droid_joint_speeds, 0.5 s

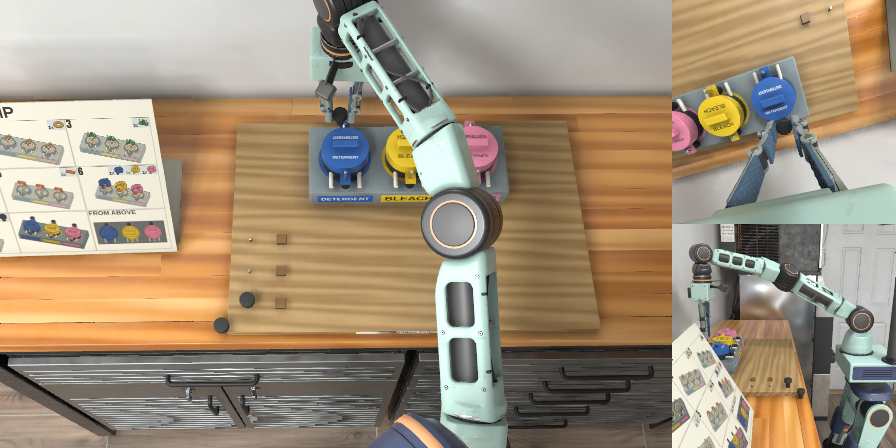R joints 4 59 66 38 -53 101 -146, 651 161 164, -1 0 -100, 5 100 0, 25. Torso joints 440. Base. Camera -56 188 1239, 42 -1 -91, -1 -100 1

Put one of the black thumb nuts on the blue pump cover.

[0.02, 0.07, -0.03, 0.00, -0.01, -0.07, -0.10, 0.88, 0.000, 0.000, 0.000, 0.000]
